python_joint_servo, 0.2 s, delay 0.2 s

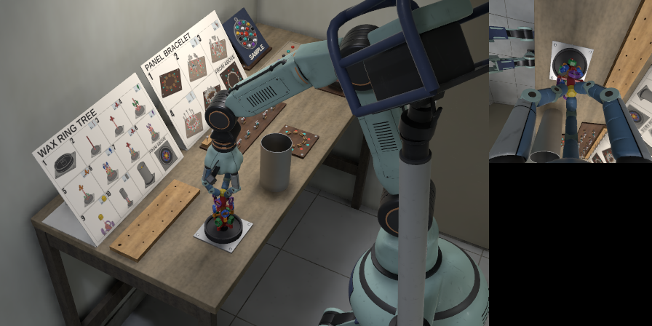R joints -5 8 113 -2 48 31, 408 30 153, 3 -1 -100, 91 -42 3, 14, tips 0 -14 146, 15 7 146, -12 9 146. Torso joints 228. Base. Camera -63 1022 1186, 29 -70 -65, -92 -39 1
arm.servo_j([-0.082, 0.133, 1.965, -0.038, 0.846, 0.540])
arm.gripper.move(0.014)
arm.move_thumb(0.000, -0.014, 0.146)
arm.move_index(0.015, 0.007, 0.146)
arm.move_middle(-0.012, 0.009, 0.146)
torso.move(0.228)
base.move(0.000, 0.000, 0.000)

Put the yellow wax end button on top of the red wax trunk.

arm.servo_j([-0.079, 0.132, 1.967, -0.029, 0.843, 0.291])
arm.gripper.move(0.000)
arm.move_thumb(0.000, -0.013, 0.146)
arm.move_index(0.010, 0.008, 0.145)
arm.move_middle(-0.011, 0.005, 0.145)
